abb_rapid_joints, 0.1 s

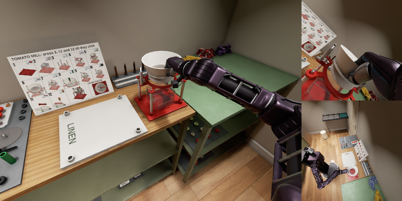R joints 72 60 -63 108 38 -46 46, 617 -216 234, 56 8 -83, 80 19 56, 0, tips 13 33 103, 18 43 106, 2 42 104, -11 43 101, -23 48 91. Torso joints 661. Base. Head -14 41. Camera 133 -23 530, 73 -18 -66, -24 -97 0
MoveAbsJ [72.1,60.1,-62.9,107.5,37.9,-46.4,45.9], vmax, fine, tool0;
g_MoveTo 0.0;
Set_thumb [12.9,33.4,103.2];
Set_index [17.9,43.2,105.8];
Set_middle [2.4,42.4,104.0];
Set_ring [-11.0,43.2,101.1];
Set_little [-23.2,47.5,91.1];
Set_torso [660.7];
Set_base [0.0,0.0,0.0];
Set_head [-14.0,41.0];

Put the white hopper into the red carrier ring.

MoveAbsJ [71.0,60.1,-62.8,107.6,36.6,-45.8,46.6], vmax, fine, tool0;
Set_thumb [13.3,69.5,79.2];
Set_index [14.1,14.1,88.4];
Set_middle [3.5,36.4,100.8];
Set_ring [-10.1,40.2,99.8];
Set_little [-23.3,45.6,90.5];
Set_base [-0.2,-0.1,0.0];
